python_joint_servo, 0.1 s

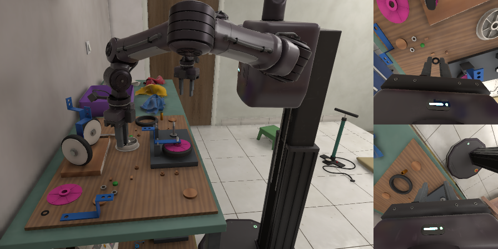R joints 130 69 -123 137 -83 12 92, 335 -261 184, 0 0 -100, -89 45 0, 41. L joints 109 30 -118 87 -72 16 -51, 542 175 144, 1 0 -100, -29 -96 0, 19. Torso joints 764. Base. Camera 343 912 531, -1 -92 -40, -100 0 2
right.servo_j([2.266, 1.206, -2.150, 2.396, -1.452, 0.214, 1.598])
right.gripper.move(0.041)
left.servo_j([1.899, 0.529, -2.060, 1.521, -1.261, 0.288, -0.898])
left.gripper.move(0.019)
torso.move(0.764)
base.move(0.000, 0.000, 0.000)

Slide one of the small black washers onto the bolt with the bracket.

right.servo_j([2.266, 1.205, -2.150, 2.395, -1.452, 0.214, 1.598])
left.servo_j([1.963, 0.542, -2.043, 1.740, -1.256, 0.283, -0.702])
left.gripper.move(0.014)
